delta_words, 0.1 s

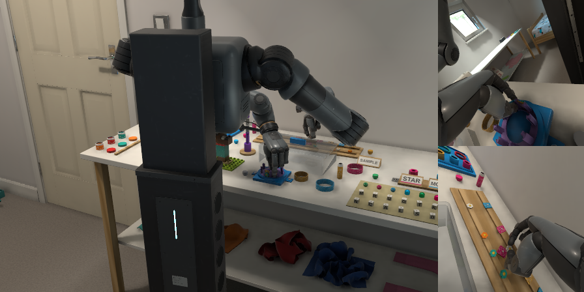R 339 686 1749, -1 100 1, -3 -1 100, 2, tips 17 32 108, 25 56 110, 6 45 64, -13 42 57. L 165 685 1438, 5 98 -21, -34 22 91, 0, tips 17 -36 124, 24 -55 125, 6 -45 63, -14 -43 56. Base. Camera 725, -1 38 93, 100 3 0

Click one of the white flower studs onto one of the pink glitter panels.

R right 0 close 2t501508497i500493496m500500499r500500500 L right 0 tipaway 0t503489497i499510496m500500500r500501501 B500500500
